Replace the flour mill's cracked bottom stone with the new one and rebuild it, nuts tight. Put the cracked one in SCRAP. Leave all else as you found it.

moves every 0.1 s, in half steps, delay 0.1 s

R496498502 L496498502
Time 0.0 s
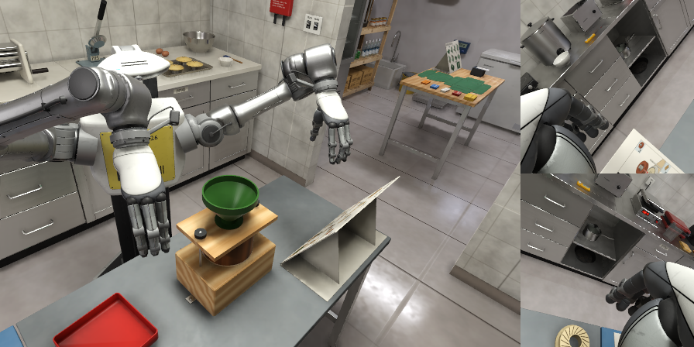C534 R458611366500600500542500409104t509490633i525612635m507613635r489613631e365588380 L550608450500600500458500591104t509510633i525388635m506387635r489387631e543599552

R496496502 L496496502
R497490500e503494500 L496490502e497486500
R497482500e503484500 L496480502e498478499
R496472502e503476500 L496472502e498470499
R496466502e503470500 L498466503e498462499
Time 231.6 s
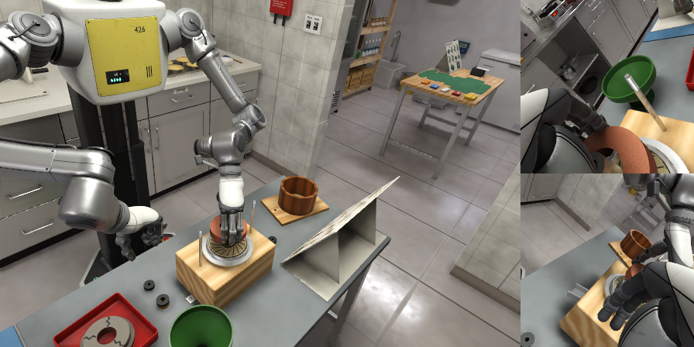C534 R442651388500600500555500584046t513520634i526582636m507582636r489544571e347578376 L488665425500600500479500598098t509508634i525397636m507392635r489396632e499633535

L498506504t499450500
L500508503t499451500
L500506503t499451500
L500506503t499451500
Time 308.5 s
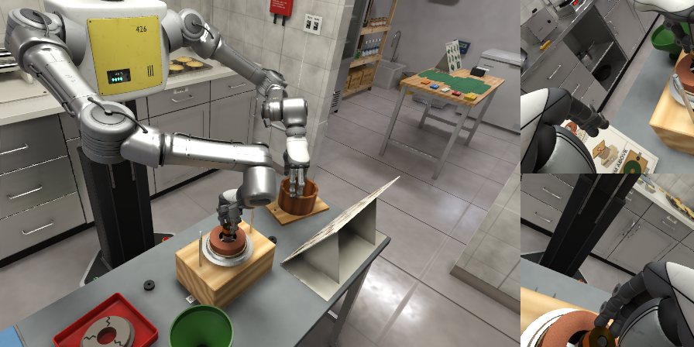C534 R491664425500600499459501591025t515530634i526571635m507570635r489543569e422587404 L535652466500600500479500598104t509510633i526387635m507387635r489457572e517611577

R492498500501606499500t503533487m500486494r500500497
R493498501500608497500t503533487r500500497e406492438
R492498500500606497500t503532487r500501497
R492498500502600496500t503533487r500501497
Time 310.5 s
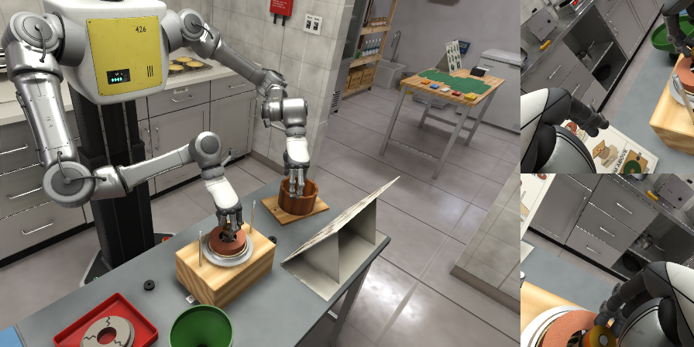C534 R490664425501600501555500417024t515531634i527572635m506571634r489547560e394629413 L535652466500600500479500598104t509510633i526387635m507387635r489457572e517611578

Rt501531488
Rt501530488i496480493
R496498501500500500500t501530488
Rt501530488
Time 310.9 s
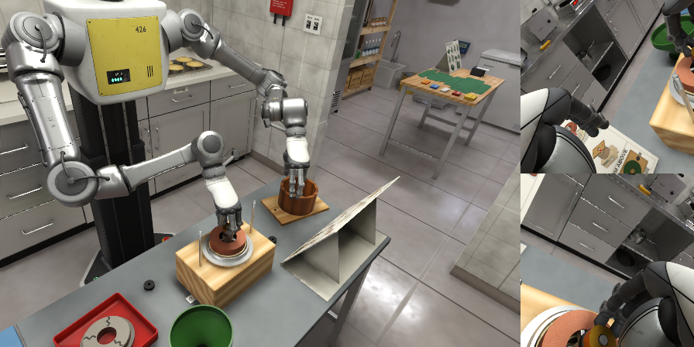C534 R490664426500600500553500415024t515531634i527572635m506571634r489547560e395629414 L535652466500600500479500598104t509510633i526387635m507387635r489457572e517611578

Rt501531488
Rt500531488
Rt500519494i498488497m500491497
R497496503500498500500t500503499i500498499m500498499
R498496504500496500500t500499500i500501500m500501500
R498498504500492500500
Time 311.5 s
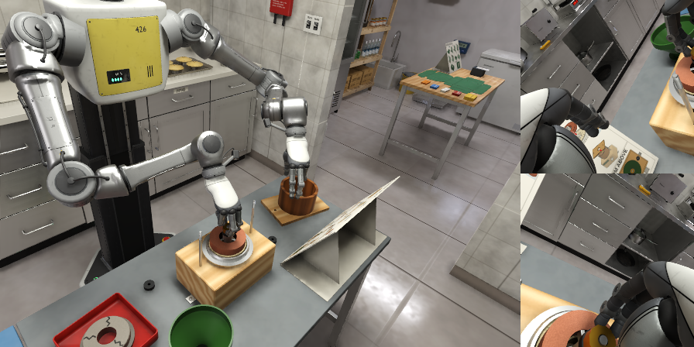C534 R490664426500600500553500415026t515530634i526573636m506572635r489547560e394629414 L535652466500600500479500598104t509510633i526387635m507387635r489457572e517611578

R497498503500476500500i499500500
R496498501500448500500t500499500i500501500m500500499
R496498501500422500500t499496500i500503500m500503500e454460433
R497498500500406500500t499495500i500503500
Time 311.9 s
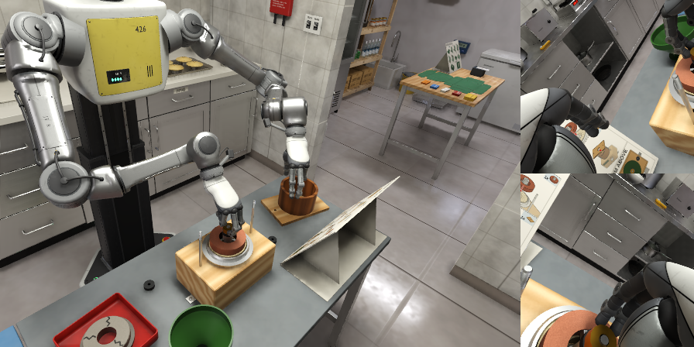C534 R490664426500600500568500427030t515529634i526575636m505574635r489547560e391627409 L535652466500600500479500598104t509510633i526387635m507387635r489457572e517611577

R496496498501398499500t500497500m500502500
R494496497503394500500e470414424
R494496497504410499500t500499500i500499500r500499502
R499494496503452497500m501499500r500498505
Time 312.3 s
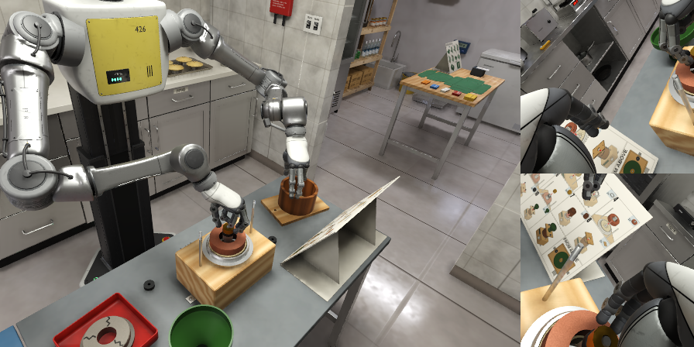C534 R490665426499600498600501490036t514525634i526578636m505577635r489547560e383614394 L535651466500600500479500598104t509510633i526387635m507387635r489457572e517611578

R499496499503486497500r500499506
R497498500r500499506
Rr500499505
Rt500502501i499496500m500498501r500498505
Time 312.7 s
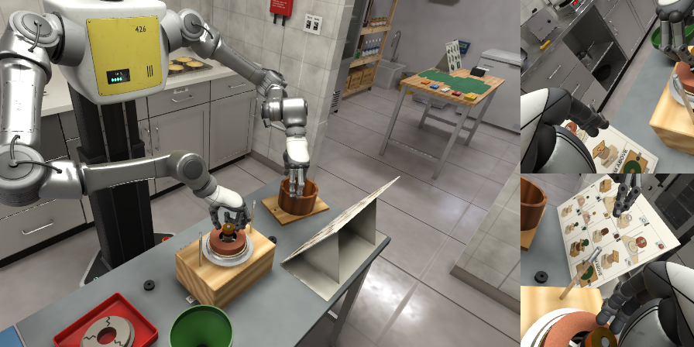C534 R490664426501600500599499512036t514524634i526577636m506576635r489545567e382608390 L535652466500600500479500598104t509510633i526387635m507387635r489457572e517611578

Rt501504501i499494500m500496501r500499503
Ri500493499m500495500
R497498500500502500500t501506500i500496500m500500499
R496498501500504500500t501506499i500499499
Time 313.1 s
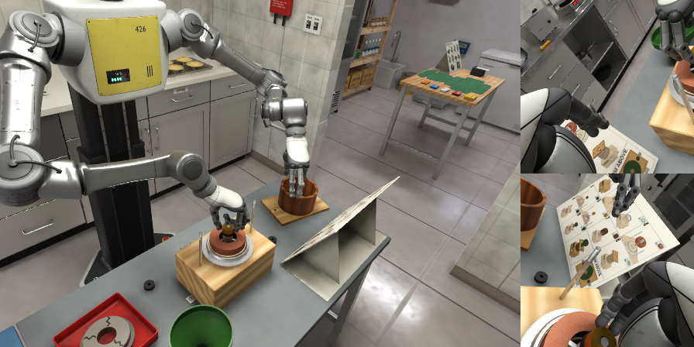C534 R490664426501600500599499512030t515527635i526572636m506574636r489543571e382608390 L535652466500600500479500598104t509510633i526387635m507387635r489457572e517611578

R496498501500506500500t501510497i499494498m500494498r500500499
R496498501500516500500t502520493i498488496m500487496r500500497
R497498500500536500500t502524492i498485496m500485495
R497498503500552500500t502525492i498485496m500485495r500500497
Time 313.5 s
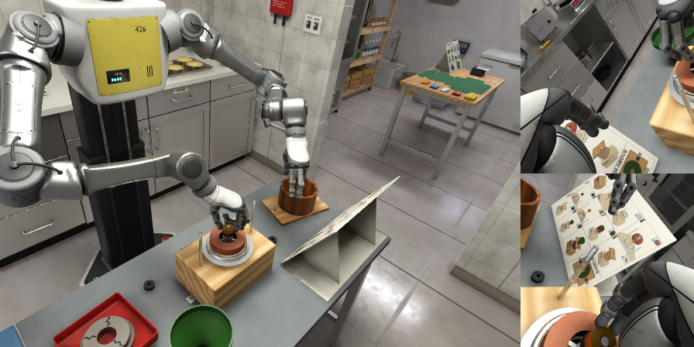C534 R490664426500600500600500506026t515531634i526572635m507574635r489543570e382609391 L535652466500600500479500598104t509510633i526387635m507387635r489457572e517611578

R497498503500558500500t502528490i497484495m499484494r500500497e516546537
R497498503500560500500t503531488i497482494m499483493r500500497
R497498503499560501500t503533487m499482493r500500497
R496498501499560501500t503533487r500501497
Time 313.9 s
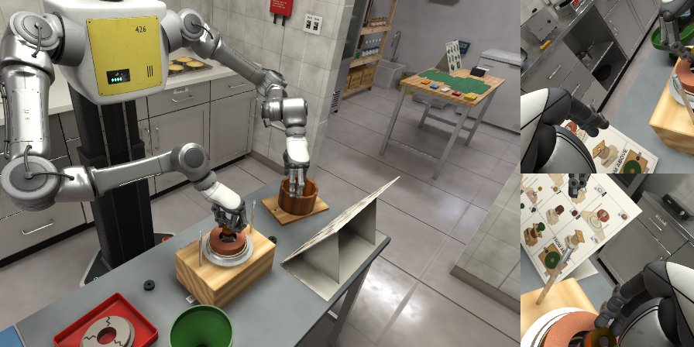C534 R490664426500600501594500467025t515531634i526571635m506573635r489543566e384619398 L535652466500600500479500598104t509510633i526387635m507387635r489457572e517611578

R496498501499562501500t503532487r500501497e538532546
R496498501499562501500t503532487r500501497
R496498501497562500500t503532487
R496498501497554500500t503532487r500501498
